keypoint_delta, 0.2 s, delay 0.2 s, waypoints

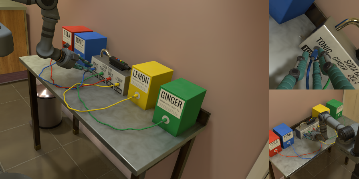R -190 539 1191, 63 49 61, 35 -87 34, 28. Camera 605, 7 47 88, 99 -15 0

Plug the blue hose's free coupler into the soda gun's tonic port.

R497499500508485502496519489
